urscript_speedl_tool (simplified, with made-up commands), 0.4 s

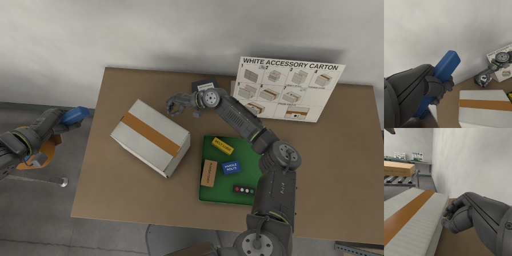R -83 844 351, -47 82 -34, -75 -17 63, 5, tips 13 32 103, 18 49 104, 3 51 104, -11 52 102, -23 54 92. L -303 585 206, 43 89 15, -7 20 -98, 0, tips 31 -57 87, 17 -40 94, 4 -25 71, -7 -22 71, -17 -28 73. Base. Camera 1066, 0 95 32, 100 0 0

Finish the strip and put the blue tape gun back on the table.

right: speedl(in_tool([-0.059, 0.020, 0.044, -0.06, 0.41, 0.73]), a=5)
right: rq_move(217)
right: set_thumb([-0.001, -0.011, 0.004])
right: set_index([0.000, 0.004, 0.003])
right: set_middle([0.000, 0.003, 0.002])
right: set_ring([0.000, 0.000, 0.000])
right: set_little([0.000, 0.000, 0.000])
left: speedl(in_tool([-0.065, 0.149, 0.200, -0.22, -0.10, 0.19]), a=5)
left: rq_move(255)
left: set_thumb([0.000, 0.000, 0.000])
left: set_index([0.000, 0.000, 0.000])
left: set_middle([0.000, 0.000, 0.000])
left: set_ring([0.000, 0.000, 0.000])
left: set_little([0.000, 0.000, 0.000])
set_base([0.000, 0.000, 0.000])
